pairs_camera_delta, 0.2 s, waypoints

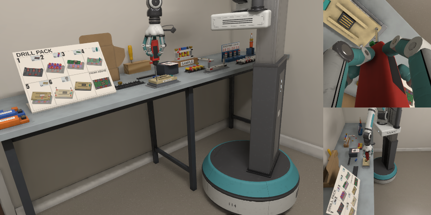R -32 -288 1320, 2 95 33, -92 15 -37, 46, tips 0 -19 146, 25 -9 146, 22 30 146, -23 29 146, -26 -10 145. Base. Camera 1183, -8 -94 -34

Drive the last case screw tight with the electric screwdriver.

position x=+0 y=-4 z=-1 rotation rx=+0.0 ry=+0.0 rz=+0.0 grip=-14 thumb thumb_x=-1 thumb_y=+29 thumb_z=-19 index index_x=-38 index_y=+5 index_z=-26 middle middle_x=-26 middle_y=-26 middle_z=-20 ring ring_x=+28 ring_y=-27 ring_z=-22 little little_x=+39 little_y=+6 little_z=-28
